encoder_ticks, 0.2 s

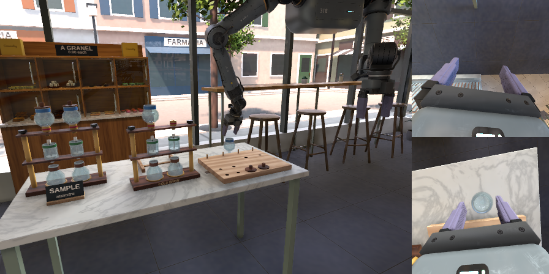R joints -21 60 -87 90 -8 -35 80, -220 -397 847, -41 -10 -91, -24 97 0, 68. L joints 9 -7 -39 89 -2 -101 41, 389 -49 1033, 0 0 -100, 0 100 0, 94. Torso joints 689. Base. Camera 1110 -818 1181, -95 20 -25, 21 98 -2
1811,2735,1062,3067,1961,1650,2953,68,2145,1963,1602,3064,2030,902,2519,94,689,0,0,2048

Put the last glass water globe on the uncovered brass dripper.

1812,2729,1064,3059,1958,1654,2952,68,2145,1963,1602,3064,2030,903,2519,94,689,0,0,2048
